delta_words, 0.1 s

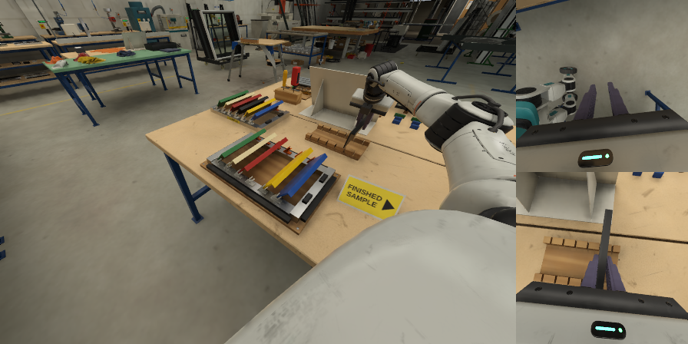R 456 365 695, 29 87 40, 75 6 -66, 17. L -470 321 -16, 0 100 0, -74 0 68, 29. Base. Head -34 43. Camera 488, 0 68 73, 100 0 0

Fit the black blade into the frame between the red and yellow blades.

R left 12 up 44 near 11 tipaway 1 tipleft 1 close 17 L right 0 B500500500 E501500
